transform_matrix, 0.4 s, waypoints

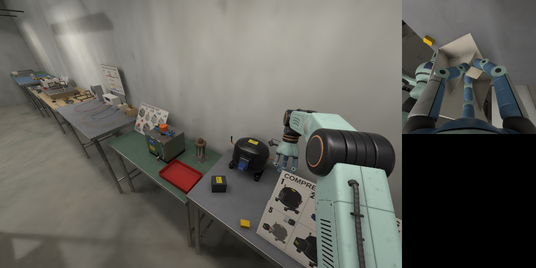R 476 -226 188, -33 10 -94, -19 -98 -4, 15, tips 0 -8 147, 17 8 150, -18 8 150. Base. Camera 61 201 699, 83 -8 -55, -10 -99 0
matrix: 0.924 -0.192 -0.331 0.476 -0.167 -0.981 0.103 -0.226 -0.344 -0.040 -0.938 0.188; gripper: 0.015; thumb: 0.000 -0.008 0.147; index: 0.017 0.008 0.150; middle: -0.018 0.008 0.150
base: 0.000 0.000 0.000

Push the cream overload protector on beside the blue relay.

matrix: 0.908 0.393 -0.149 0.510 0.399 -0.917 0.016 -0.137 -0.131 -0.074 -0.989 0.185; gripper: 0.000; thumb: 0.000 -0.002 0.144; index: 0.002 0.003 0.144; middle: -0.003 0.002 0.144
